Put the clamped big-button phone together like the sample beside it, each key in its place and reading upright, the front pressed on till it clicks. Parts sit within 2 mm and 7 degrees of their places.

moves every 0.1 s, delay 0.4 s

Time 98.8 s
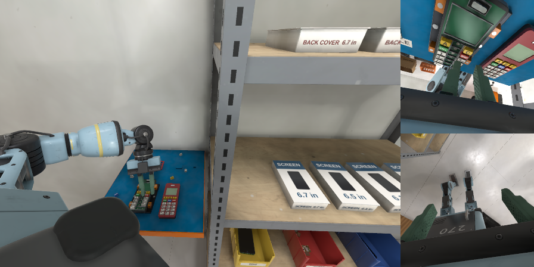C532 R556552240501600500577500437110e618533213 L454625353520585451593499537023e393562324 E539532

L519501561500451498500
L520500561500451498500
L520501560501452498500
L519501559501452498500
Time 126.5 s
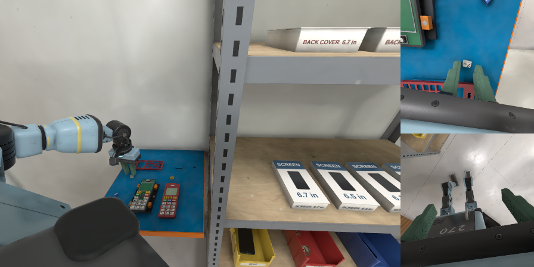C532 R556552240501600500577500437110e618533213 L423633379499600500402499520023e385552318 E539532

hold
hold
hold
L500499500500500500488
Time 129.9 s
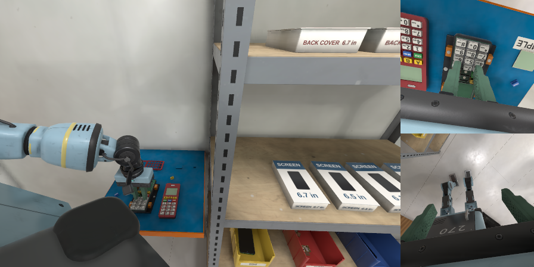C532 R557552240501600500577500437110e618533213 L445629346499600501400499504023e383544315 E539532

L495490502500511500500
L490497504500523500500
L484500505500536500500
L480500506500545500500
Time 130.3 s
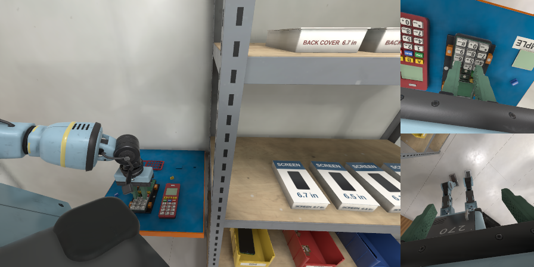C532 R557552240501600500577500437110e618533213 L445626346499600500400499506023e382543314 E539532

L478500506500548500500
L479500506500548500500e495488490
L480500507500547500500
L480500507500547500500
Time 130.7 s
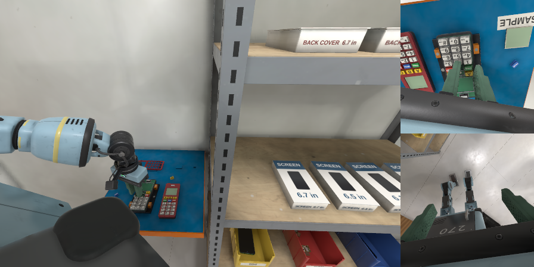C532 R557552240501600500577500437110e618533213 L439625348499600501415499553023e381537311 E539532

L479500506500547500500
L479500506500547500500
L480503506499548500500
L480505507500548500500
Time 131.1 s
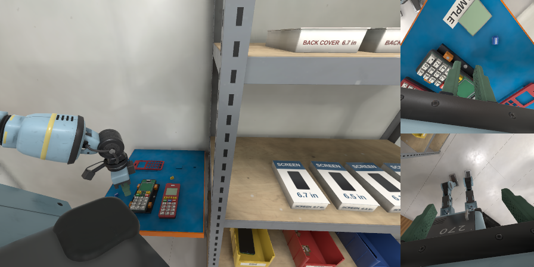C532 R557552240501600500577500437110e618533213 L430626351500600501471499596023e380532308 E539532

L482511506500542500500
L486518504500534500500
L491516502500522500500
L496507501500509500500
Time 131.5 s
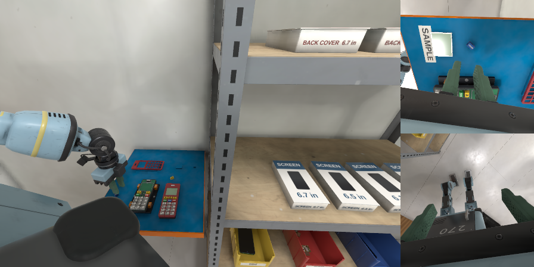C532 R557552240501600500577500437110e618533213 L421627354500600501541499591023e379529305 E539532

hold
hold
L501505500
L501510500
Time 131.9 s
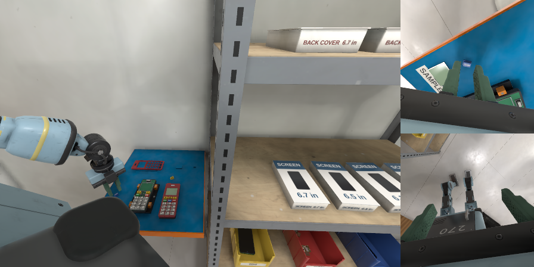C532 R557552240501600500577500437110e618533213 L416632355501600500569499572023e379531306 E539532

L500510500
L500506500
hold
hold
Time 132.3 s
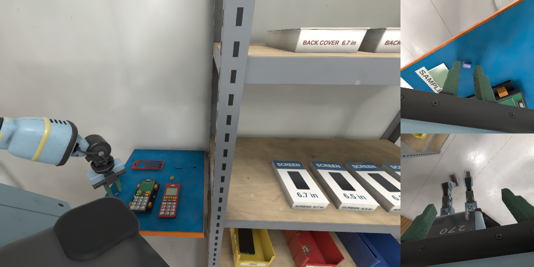C532 R557552240501600500577500437110e618533213 L417634355501600500569500572023e379532307 E539532

hold
L500500500500500500488
hold
hold
L500500500500500500497
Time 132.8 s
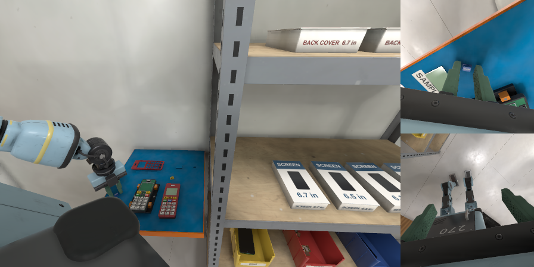C532 R557552240501600500577500437110e618533213 L417636355501600500569499572023e379533308 E539532

L500496500
L500488500e497496494
L502480500500494500500
L507476499500483500500
L513480497500471500500
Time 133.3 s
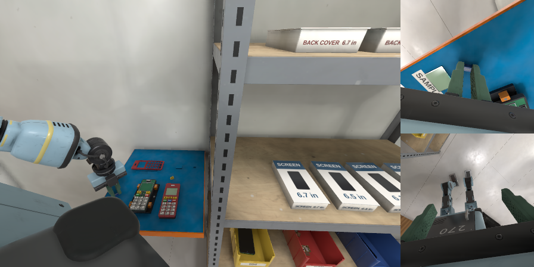C532 R557552240501600500577500437110e618533213 L417636355501600500569500572013e379532308 E539532

L518491496500461500500
L520499496500455500500
L520501496500453500500
L520501496500453500500
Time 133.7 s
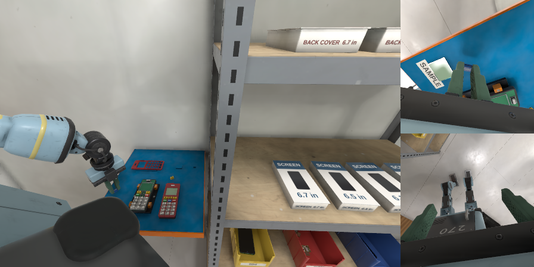C532 R557552240501600500577499437110e618533213 L419627355501600501555499583013e379529305 E539532

L521500496500452500500
L521500496500452500500
L521500496500452500500e501517507
L521500496500451500500
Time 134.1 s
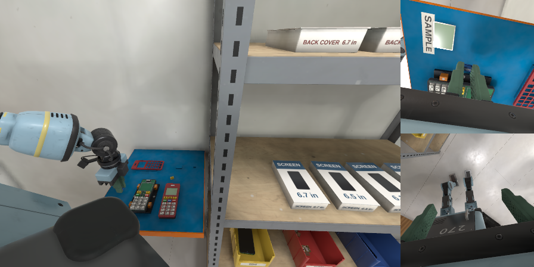C532 R556552240501600500577499437110e618533213 L427626353500600501491499600013e380531308 E539532

L521500496500450500500
L520500496500453500500
L517500497500462500500
L512500498500473500500
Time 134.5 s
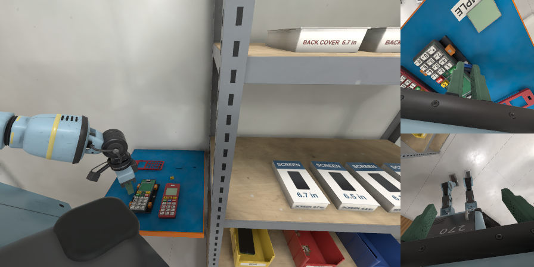C532 R556552240501600500577499437110e618533213 L436626351499600501427499569013e381538311 E539532

L506500499500486500500
hold
L500500500500499500500
hold
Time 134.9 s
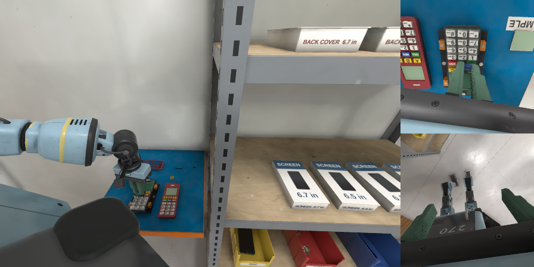C532 R556552240501600500577500437110e618533213 L444626349499600501401499513013e382544314 E539532

hold
L500505500
L500508500
L499507500
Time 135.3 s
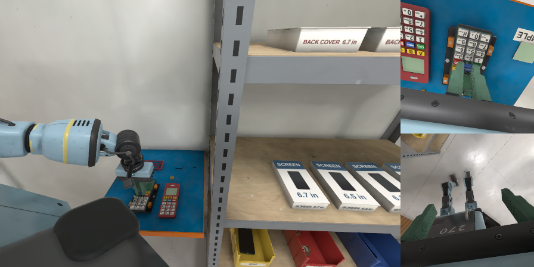C532 R556552240501600500577500437110e618533213 L445626349499600501400499504013e383544315 E539532

L499504500
L500502500
hold
hold
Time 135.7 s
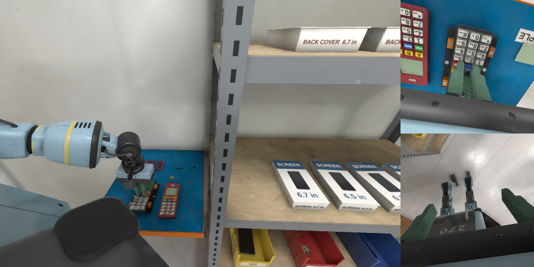C532 R556552240501600500577500437110e618533213 L445628349499600500400499504013e383545315 E539532

L500500500500500500510
hold
hold
hold
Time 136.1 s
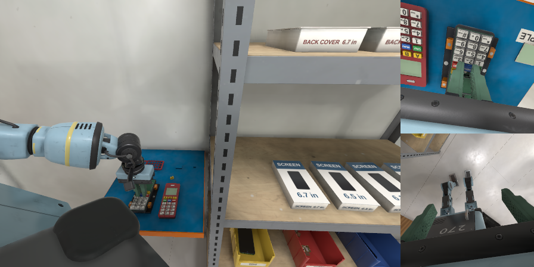C532 R556552240501600500577500437110e618533213 L445629349499600500400499504013e383546315 E539532

L500499500
L500494500
L501488502500499500500
L508491510500495500500
L516497520500489500500
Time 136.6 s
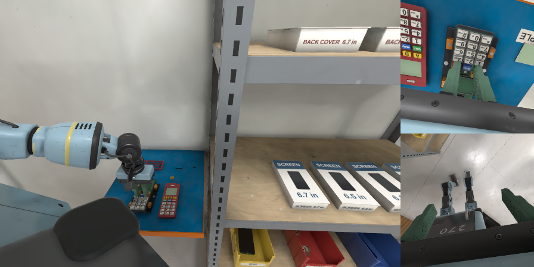C532 R556552240501600500577500437110e618533213 L445629349499600500400499504023e383545315 E539532

L525501530500483500500
L532501538500479500500
L535504540500478500500
L534507539500478500500
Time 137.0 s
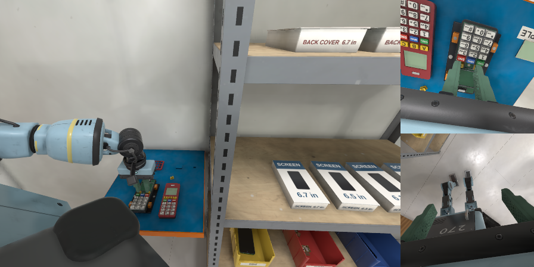C532 R556552240501600500577500437110e618533213 L449625354499600500400499496023e385550318 E539532

L528514533501482500500
L521518524501487501500
L511513513501493501500
L503505505501497500500
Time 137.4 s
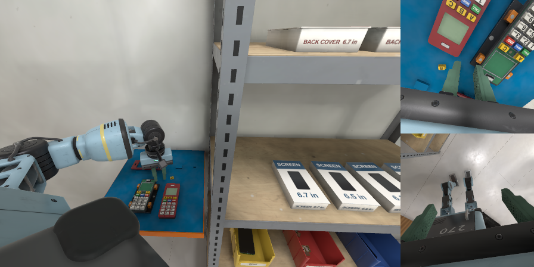C532 R556552240501600500577499437110e618533213 L463627370499600499407499465023e400572327 E539532

hold
hold
hold
hold
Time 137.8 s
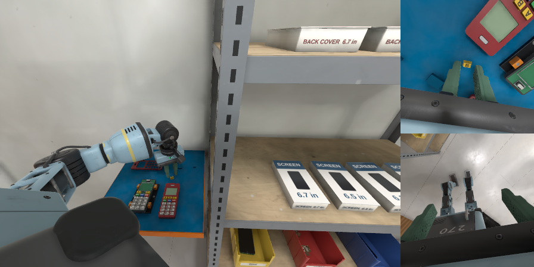C532 R556552240501600500577499437110e618533213 L469632377499600500412499453023e409579330 E539532

L500505499
L499510499
L499510500
L500506501
hold
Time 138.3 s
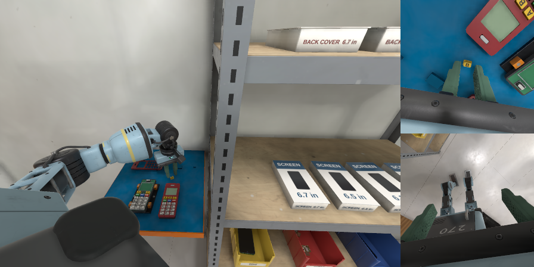C532 R556552240501600500577500437110e618533213 L469632377499600500412499453023e408579330 E539532

hold
hold
L500500500500500500488
hold
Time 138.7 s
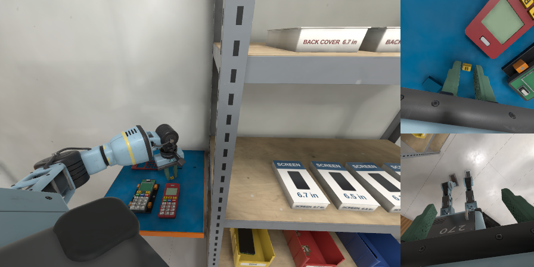C532 R556552240501600500577500437110e618533213 L468636377499600500412499453023e409580329 E539532

hold
L500500500500500500497
L500495500
L500488500
L499480499500506500500
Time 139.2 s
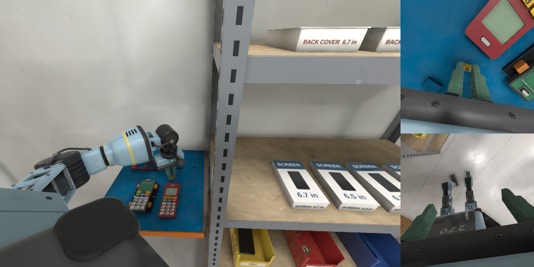C532 R556552240501600500577500437110e618533213 L468636377499600500412499453013e409580329 E539532

L497476496500517500500
L493481493500529500500
L491491491500540500500
L490498489499546500500
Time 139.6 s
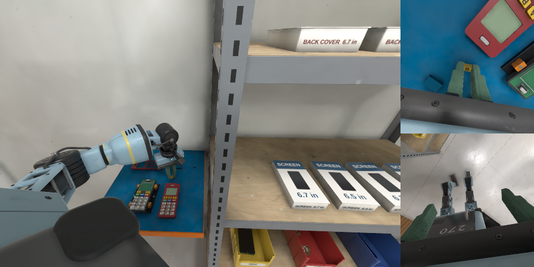C532 R556552240501600500577500437110e618533213 L468632377499600500411499454013e408578330 E539532

L490500489499547500500
L489501489500547500500
L489501489500548500500
L490500489500548500500
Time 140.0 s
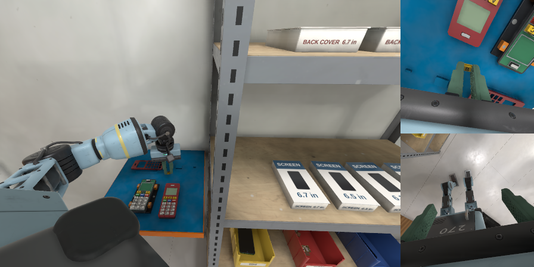C532 R556552240501600500577500437110e618533213 L465626374499600501400499501013e403573329 E539532

L490500489500548500500
L490500489500548500500
L489500489499548500500
L489500489499548500500
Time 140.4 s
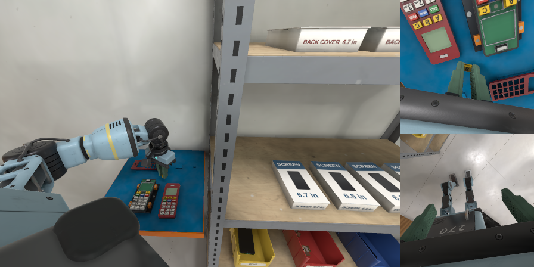C532 R556552240501600500577500437110e618533213 L461626369499600501426498567013e396568326 E539532

L490500489500548500500
L490500489500548499500
L490500489499548500500
L490500490500548500500
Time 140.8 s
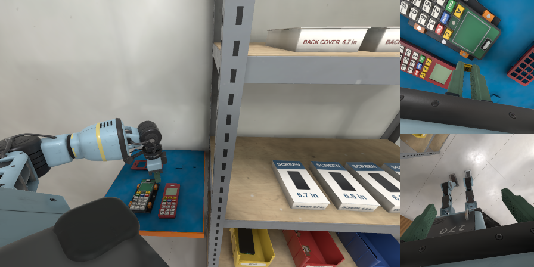C532 R556552240501600500577500437110e618533213 L456626364499600501489499599013e391562323 E539532

L490500489500548500500
L489500489500548500500
L490500489500548500500
L491500490500543500500
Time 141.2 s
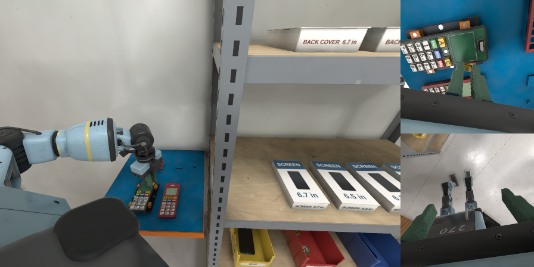C532 R556552240501600500577500437110e618533213 L452626359500600501558499581013e387555319 E539532

L493500492499534500500
L495500495499522500500
L498500498500510500500
hold
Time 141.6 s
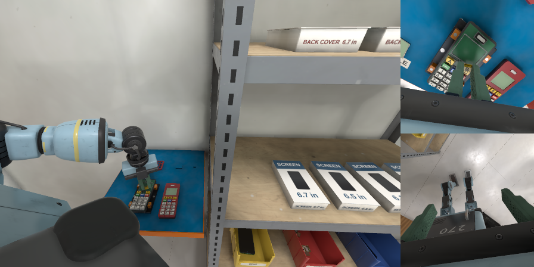C532 R556552240501600500577500437110e618533213 L447626354500600501597499523013e384547316 E539532

hold
L500504500
L500507500
L499507500
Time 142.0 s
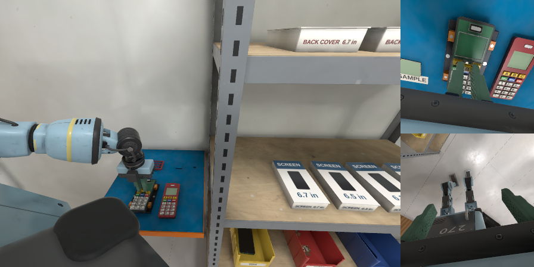C532 R556552240501600500577500437110e618533213 L446626352501600500600499495013e383545315 E539532

L500505500
hold
hold
hold
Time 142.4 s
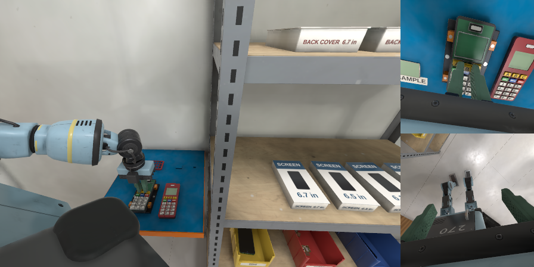C532 R556552240501600500577500437110e618533213 L445628352500600500600500495013e383546316 E539532

L500500500500500500540
L500500500500500500540
L500500500500500500540
L500500500500500500527
hold
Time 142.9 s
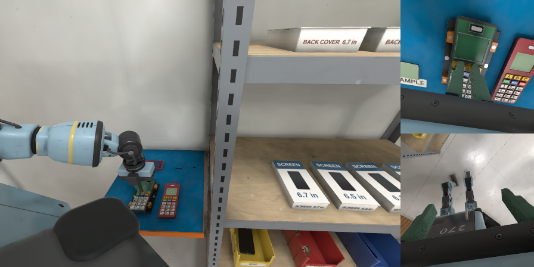C532 R556552240501600500577500437110e618533213 L445629352500600500600500495013e383547316 E539532

hold
L500497500
L500490500
L494488498e496492494
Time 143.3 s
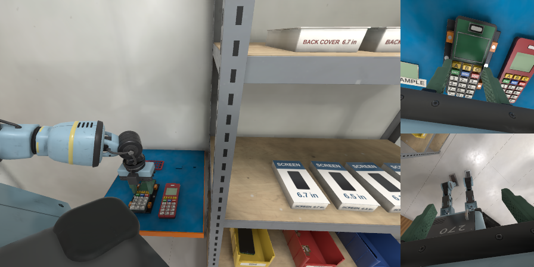C532 R556552240501600500577500437110e618533213 L445629352500600500600500495057e383547316 E539532

L485494495
L474499490
L463500486500501500500
L458503484
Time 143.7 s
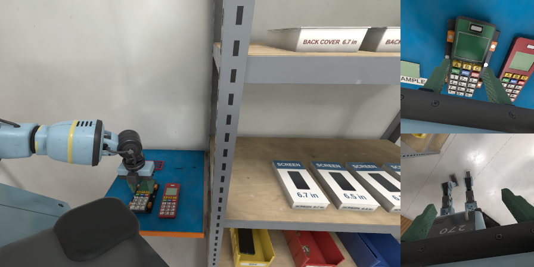C532 R556552240501600500577500437110e618533213 L445626352500600500600500495057e382545315 E539532

L457509484500501500500
L462515485
L469520489
L480517493
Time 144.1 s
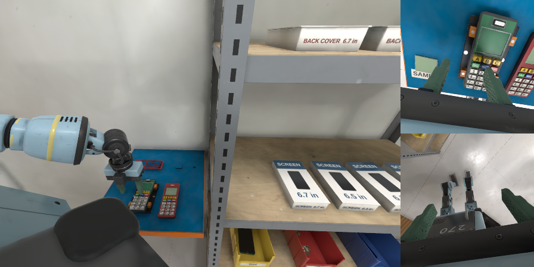C532 R556551240501600500577500437110e618533213 L432625347500600500600500495057e379530306 E539532

L491508497
L498501499500501500500
hold
L501500500
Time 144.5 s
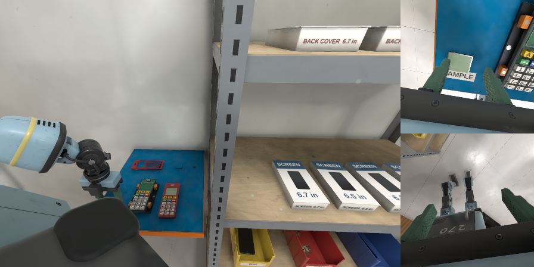C532 R556551240501600500577500437110e618533213 L417632342501600500600499494057e378524301 E539532

hold
hold
L501500501
hold
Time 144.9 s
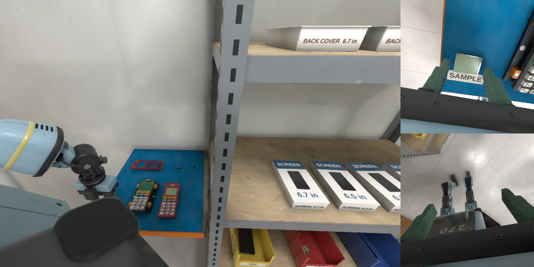C532 R556551240501600500577500437110e618533213 L416633341501600500600499493057e378524301 E539532

hold
hold
L500505500
L500510500
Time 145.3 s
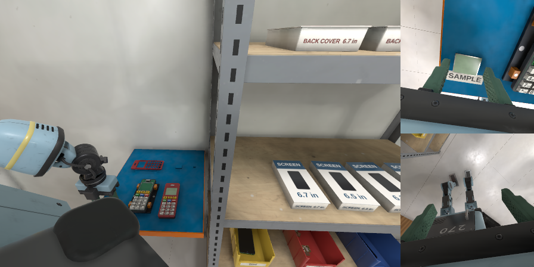C532 R556551240501600500577500437110e618533213 L416633341501600500600499493057e378525301 E539532

L500510500
L500506500
L500503500
hold
hold
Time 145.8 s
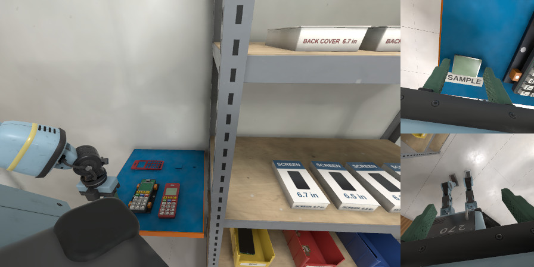C532 R556551240501600500577500437110e618533213 L416636341501600500600499493057e378526303 E539532

hold
L500500500500500500486
hold
hold
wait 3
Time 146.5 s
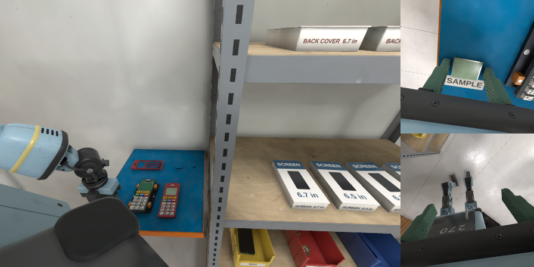C532 R556551240501600500577500437110e618533213 L416637341500600500600500493057e378527303 E539532

L500496500e497501497
L500488500500500500497
L505480504
L515476509
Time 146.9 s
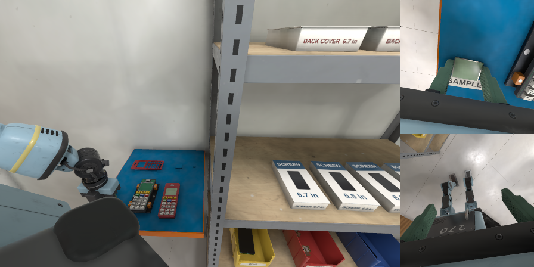C532 R556551240501600500577500437110e618533213 L416637341501600500600499493045e378527303 E539532

L527480517500499500500
L537491524
L542499528500499500500
L543500528500499500500
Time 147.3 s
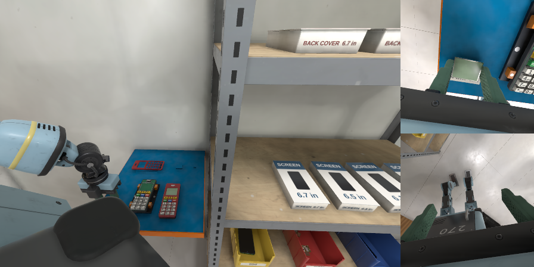C532 R557552240501600500577500437110e618533213 L419630344501600500600499493045e378526302 E539532

L539500525500499500500
L531500520
L520500512
L508500505
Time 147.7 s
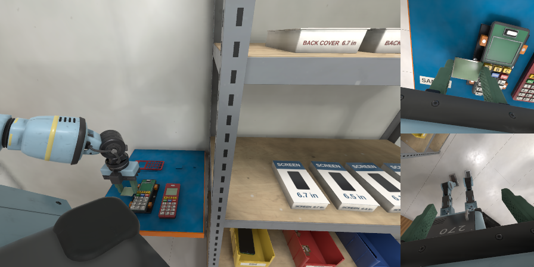C532 R557552240501600500577499437110e618533213 L437627355500600500600500495045e381541312 E539532

hold
hold
L500500500
L500502500500499500500
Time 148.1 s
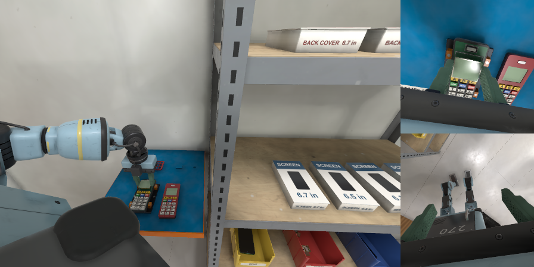C532 R557552240501600500577500437110e618533213 L446627361500600500600500495045e385552318 E539532

L499506500
L499508500500499500500
L500506501
L500504500
L500503500
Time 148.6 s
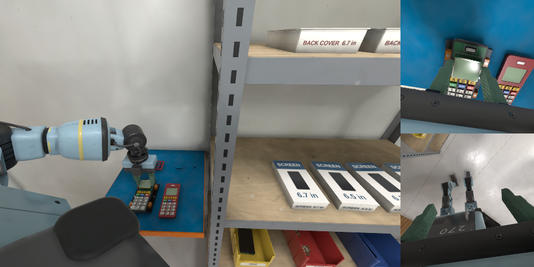C532 R557552240501600500577500437110e618533213 L446628361500600500600500496045e385552318 E539532

hold
hold
hold
hold
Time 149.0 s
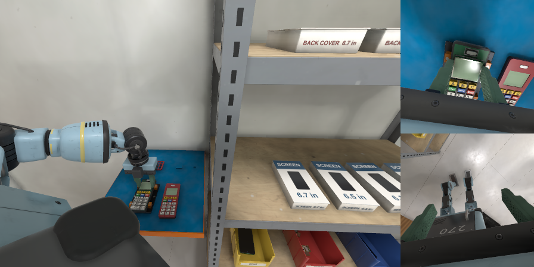C532 R557552240501600500577500437110e618533213 L446630361500600500600500497045e386553318 E539532

hold
L499499499
hold
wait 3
L501500500
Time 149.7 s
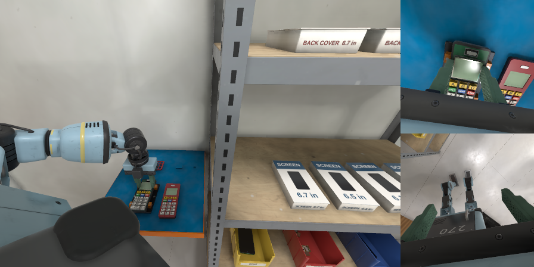C532 R557552240501600500577500437110e618533213 L445630361500600500600500496045e385553318 E539532

hold
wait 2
L500500500500500500526
hold
hold
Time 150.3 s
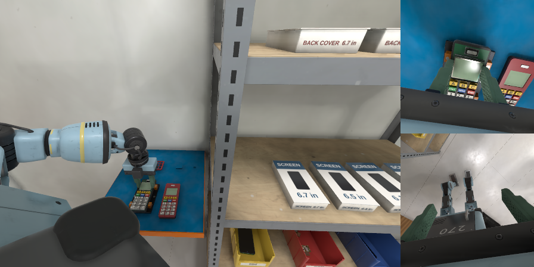C532 R557552240501600500577500437110e618533213 L446630361500600500600500496045e386553318 E539532

hold
hold
hold
L500497500
L500490500
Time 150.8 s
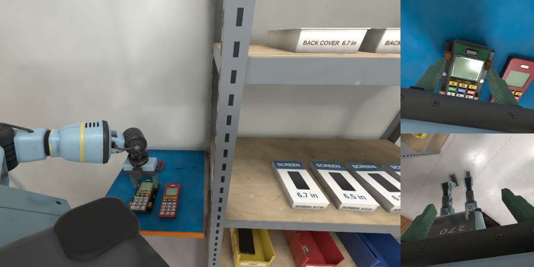C532 R557552240501600500577500437110e618533213 L446630361500600500600500496071e386553318 E539532

L499488505500493500500
L496494514500482500500
L494499525500470500500
L492500534500459500500
L491500538500453500500
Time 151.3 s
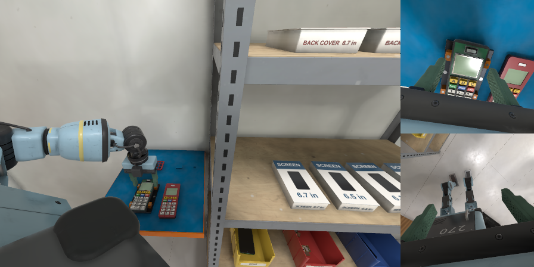C532 R557552240501600500577500437110e618533213 L446627362500600500600500501071e385552318 E539532

L490500539500451500500
L490500539500450500500
L490500540501450500500
L492506535501456501500
